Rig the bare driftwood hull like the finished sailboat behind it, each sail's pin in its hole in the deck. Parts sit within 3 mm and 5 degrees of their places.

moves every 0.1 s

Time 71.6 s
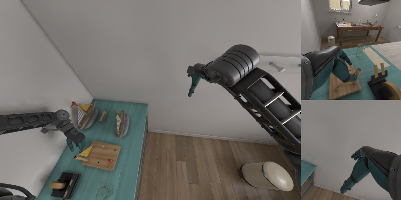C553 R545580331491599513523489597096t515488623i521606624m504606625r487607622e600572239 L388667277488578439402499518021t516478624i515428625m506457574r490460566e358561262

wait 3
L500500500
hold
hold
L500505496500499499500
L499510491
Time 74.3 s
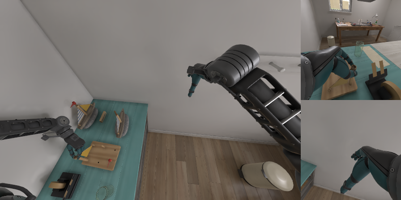C553 R545580331491599513523489597096t515488623i521606624m504606625r487607622e600572239 L387674271489578439401500517005t521469625i522439626m505460564r490462559e357564262

L500500500t500490497i499513495
Lt500489497
Lt500487497i498513495
hold
L500498501
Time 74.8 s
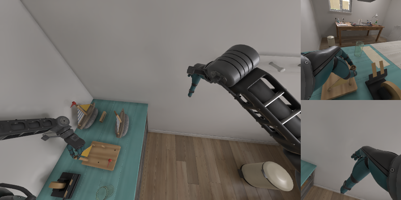C553 R545580331491599513523490597096t515488623i521606624m504606625r487607622e600572239 L387674271489578439402500517004t520469625i520440625m505460564r490462559e357564262

L500491500
L500482501
L502475507
L507472516500499500500
L514473529500498500500e503493503
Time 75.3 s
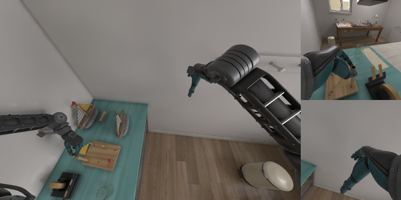C553 R545580331491599513523489597096t515488623i521606624m504606625r487607622e600572239 L388665274489579439401500517004t520469625i519440625m505460564r490462559e359556262

L520475540499497499500e500507503
L524477546499496499500e497521502
L525479547500496500500e495533500
L525482546500496500500
L523484544500496500500
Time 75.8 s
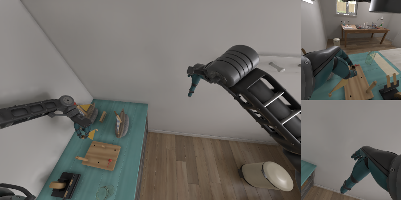C553 R546582333491599513522489597096t515488623i521606624m504606625r487607622e601573240 L402654299493578438401500511004t520469625i519440625m505460564r490462559e358570264

L524486543500496500500e508579499
L526486544500496500500
L529486546500496500500
L531486547500496500500
L534488546500497500500e539522537
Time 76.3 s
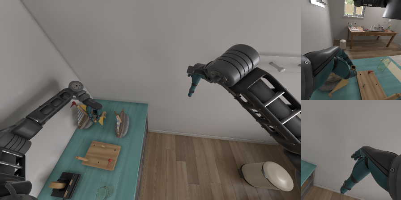C553 R545580331491599513523490597096t515488623i521606624m504606625r487607622e600572239 L415645321498578438400500503004t520469625i519440625m505460564r490462559e369601270

L536489544500497500500e541513538
L537491540e541507535
L539496534501498500500
L533501522
L522505508
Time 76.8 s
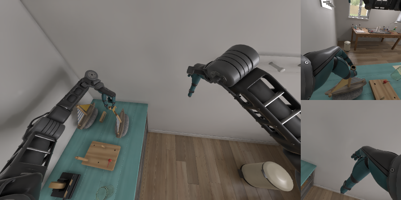C553 R545580331491599513523489597096t515488623i521606624m504606625r487607622e600572239 L434642340501578438400501499004t520469625i519440625m505460564r490462559e389606287

L511506500
L506504499
L503502500
hold
hold
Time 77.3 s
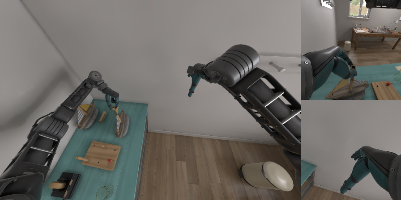C553 R545580331491599513523489597096t515488623i521606624m504606625r487607622e600572239 L438644340501579438400500499004t520469625i519441625m505460564r490462559e391607287

hold
hold
L500501499500502500500
L501502499500504501500
L502503499501506501500
L502503499501507500500e504496504
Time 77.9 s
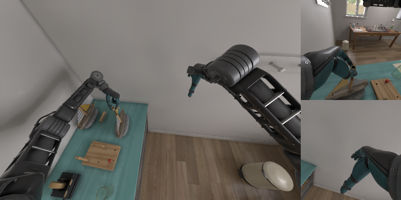C553 R545580331491599513523489597096t515488623i521606624m504606625r487607622e600572239 L438645340496579439400500506004t520469625i519441625m505460564r490462559e392607288

L502503498501507500500
L501503498501506500500e502495504
L501503498501506500500
L501503499502506501500e502495504
L501505499501505501500
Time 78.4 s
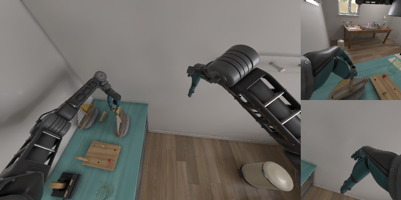C553 R546581333491599513522489597096t515488623i521606624m504606625r487607622e601573240 L439648340489580442401499517004t520469625i519441625m505460564r490462559e395605291

L501506499501504500500e502497503
L500509499e501499501
L500510500
L500512500
L501514500499500500500
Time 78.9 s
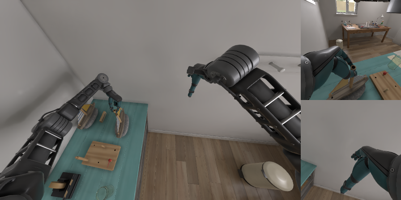C553 R546582333491599513522489597096t515488623i521606624m504606625r487607622e601573240 L439653340488581442402499519004t520469625i519441625m505460564r490462559e396606292

L500514500
L500512500
L500508500
L500504500
L500502500
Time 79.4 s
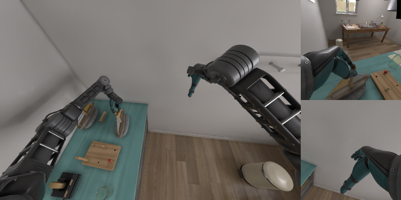C553 R546582333491599513522489597096t515488623i521606624m504606625r487607622e601573240 L439658340488580441402499519004t520469625i519441625m505460564r490462559e398607292

L500501500499500500500
hold
hold
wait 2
L500502500
L499505500
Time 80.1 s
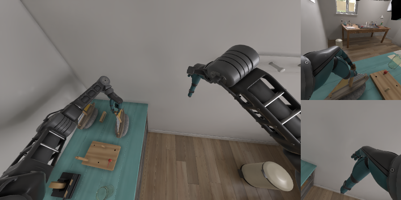C553 R546582333491599513522489597096t515488623i521606624m504606625r487607622e601573240 L439658340488580441402499519004t520469625i519441625m505460564r490462559e399607292

L499505500
L500504500
L501503500
L501504500
L500504500
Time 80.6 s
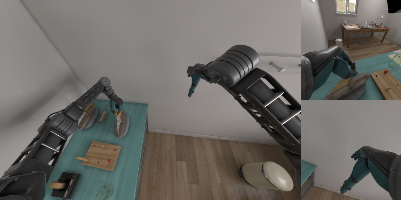C553 R546582333491599513522489597096t515488623i521606624m504606625r487607622e601573240 L439660340488580441402499519004t520469625i519441625m505460564r490462559e399608293

L500503500
L500503500
L500504500
L500504500
L500504500
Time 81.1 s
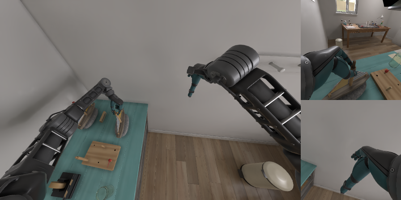C553 R546582333491599513522489597096t515488623i521606624m504606625r487607622e601573240 L439662340488580441402499519004t520469625i519441625m505460564r490462559e400608293

hold
L500501500
hold
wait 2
Lt500499500i501500500
Lt499500500i500501500
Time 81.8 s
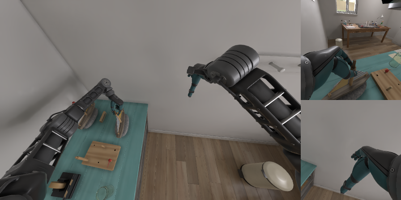C553 R546582333491599513522489597096t515488623i521606624m504606625r487607622e601573240 L439663340488580441402499519005t520470625i519440625m505460564r490462559e400609293

Lt500502500i500498500
L500499501t500504500i500497500
L501495504t499510499i500489500m500499503r500500502
L501489507t497509499i498489500m501499505r500499504
L502483510502500500500t496505499i497493500m501500506r500499505
